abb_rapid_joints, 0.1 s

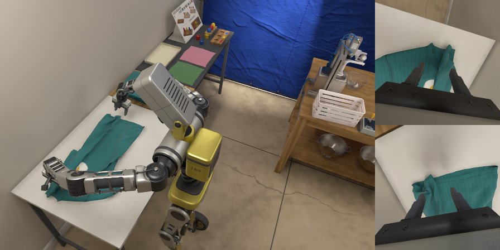R joints 91 31 -125 54 -72 51 -70, 613 -302 105, 21 0 -98, -98 1 -21, 62. L joints 90 33 -122 58 -78 51 113, 606 298 103, 23 0 -97, 97 -1 23, 62. Torso joints 485. Base. Camera -274 738 1385, 25 -64 -73, -91 -41 4
T_ROB_R: MoveAbsJ [91.0,30.8,-125.4,53.8,-71.8,51.4,-69.7], vmax, fine, tool0;
T_ROB_R: g_MoveTo 61.9;
T_ROB_L: MoveAbsJ [90.3,33.4,-122.1,58.5,-77.5,51.0,113.2], vmax, fine, tool0;
T_ROB_L: g_MoveTo 62.2;
Set_torso [485.0];
Set_base [0.0,0.0,0.0];

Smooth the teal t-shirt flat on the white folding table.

T_ROB_R: MoveAbsJ [91.5,31.4,-125.7,55.8,-71.1,54.5,-69.2], vmax, fine, tool0;
T_ROB_L: MoveAbsJ [91.2,34.2,-122.7,61.8,-76.9,54.5,114.7], vmax, fine, tool0;
